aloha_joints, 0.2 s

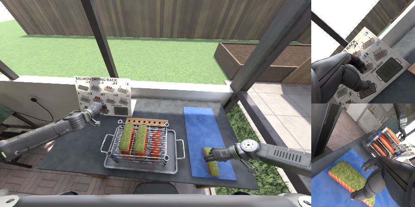R joints 40 83 -94 105 132 -34 -111, 277 -325 47, 3 6 -100, 3 100 6, 64, tips 13 1 105, 20 77 105, 6 78 106, -9 34 55, -18 33 50. L joints 33 74 -62 111 2 -29 75, 529 331 175, 39 -1 -92, -91 14 -39, 27, tips 12 -20 104, 20 -59 105, 6 -59 106, -8 -33 55, -18 -32 50. Torso joints 874. Base. Head 0 49. Camera 131 0 701, 66 0 -75, 0 -100 0
[0.574, 1.298, -1.075, 1.933, 0.034, -0.513, 1.309, 0.33, 0.012, -0.020, 0.104, 0.020, -0.059, 0.105, 0.006, -0.059, 0.106, -0.008, -0.033, 0.055, -0.018, -0.032, 0.050, 0.707, 1.456, -1.633, 1.832, 2.300, -0.591, -1.935, 0.79, 0.013, 0.001, 0.105, 0.020, 0.077, 0.105, 0.006, 0.078, 0.106, -0.009, 0.034, 0.055, -0.018, 0.033, 0.050, 0.874, 0.000, 0.000, 0.000, 0.000, 0.849]

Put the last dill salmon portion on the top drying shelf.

[0.570, 1.299, -1.074, 1.934, 0.029, -0.512, 1.313, 0.33, 0.012, -0.020, 0.104, 0.020, -0.059, 0.105, 0.006, -0.059, 0.106, -0.008, -0.033, 0.054, -0.018, -0.032, 0.049, 0.761, 1.413, -1.731, 1.783, 2.351, -0.548, -1.996, 0.79, 0.013, 0.001, 0.105, 0.020, 0.077, 0.105, 0.006, 0.078, 0.106, -0.009, 0.034, 0.055, -0.018, 0.033, 0.050, 0.874, 0.000, 0.000, 0.000, 0.000, 0.849]
